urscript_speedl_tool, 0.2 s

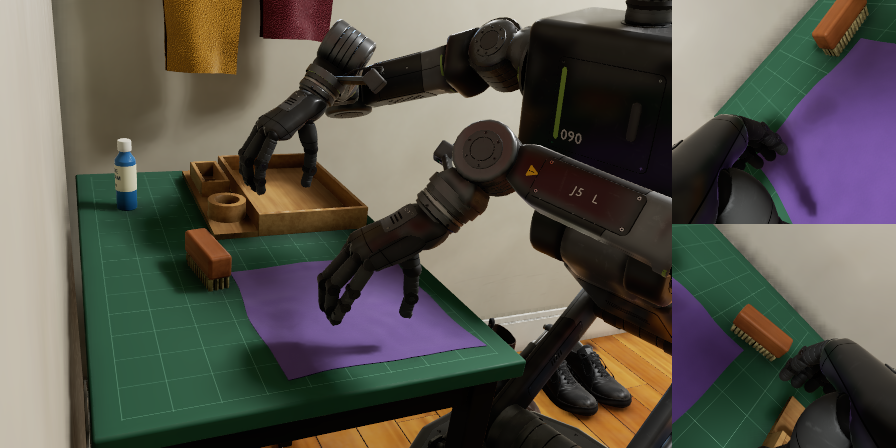R -51 321 905, -1 100 -1, -83 -1 -56, 67, tips 15 7 125, 21 89 126, 4 90 125, -12 92 122, -28 93 107. L 76 375 645, -2 100 0, 99 2 11, 74, tips 15 -4 125, 21 -91 126, 4 -94 125, -12 -92 122, -27 -93 108. Base. Camera 431, 4 39 92, 100 -9 0

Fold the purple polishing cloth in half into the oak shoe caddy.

speedl(in_tool([0.198, -0.003, 0.082, 0.00, -0.05, 0.06]), a=5) # right
rq_move(57) # right
set_thumb([0.000, 0.000, 0.000]) # right
set_index([0.000, 0.000, 0.000]) # right
set_middle([0.000, 0.000, 0.000]) # right
set_ring([0.000, 0.000, 0.000]) # right
set_little([0.000, 0.000, 0.000]) # right
speedl(in_tool([0.006, 0.003, 0.025, -0.01, 0.00, 0.03]), a=5) # left
rq_move(72) # left
set_thumb([0.000, 0.015, -0.003]) # left
set_index([0.000, -0.003, -0.004]) # left
set_middle([0.000, 0.007, 0.000]) # left
set_ring([0.000, 0.000, 0.000]) # left
set_little([0.000, 0.000, 0.000]) # left
set_base([0.000, 0.000, 0.00])
